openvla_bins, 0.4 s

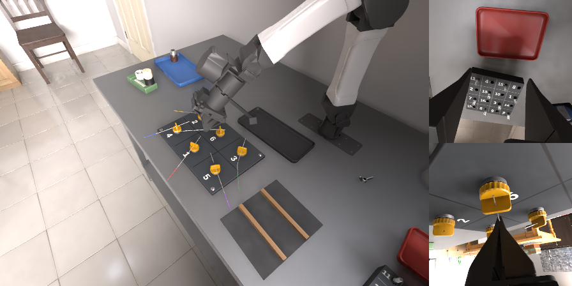R -23 -44 646, -60 58 55, 13 75 -64, 0. L 436 174 317, -3 64 76, 59 63 -51, 75. Camera 496, -1 -66 -75

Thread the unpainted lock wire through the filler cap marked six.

142 130 128 127 127 128 0 128 128 128 128 128 128 255
